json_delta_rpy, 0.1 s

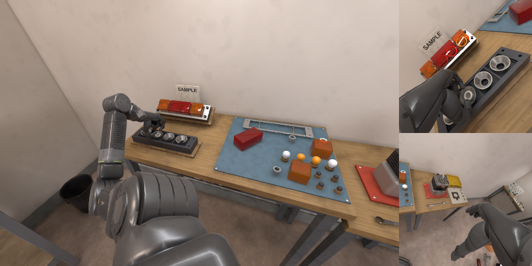R 431 -57 337, 0 0 -100, 100 0 0, 96, tips 15 -12 123, 21 106 124, 4 106 125, -13 107 122, -28 104 102. L 66 712 49, 4 -3 -100, -84 -54 -2, 17, tips 17 -24 106, 17 -69 108, 6 -43 73, -10 -41 65, -21 -39 59. Base. Head 69 36. Camera 62 84 485, 25 76 -60, 93 -36 -7

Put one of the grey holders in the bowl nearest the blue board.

{"left": {"position": {"x": 1.1, "y": -1.2, "z": 2.5}}}
